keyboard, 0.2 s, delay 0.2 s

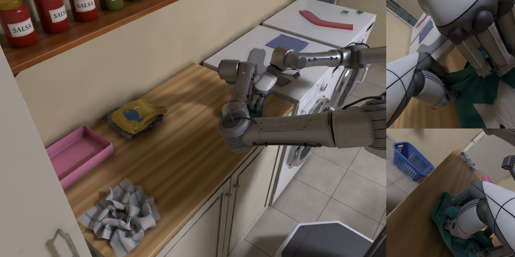R 271 869 1111, -20 98 2, -63 -11 -77, 4, tips 18 45 133, 28 63 135, 7 66 136, -11 60 132. L 187 869 1177, -14 98 11, -63 0 -78, 2, tips 18 -46 132, 26 -65 136, 7 -64 136, -11 -57 132. Base. Camera 915, 0 67 75, 100 0 0

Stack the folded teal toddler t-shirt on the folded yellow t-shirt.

R> r6 s2 x4 L> a1 r5 x2
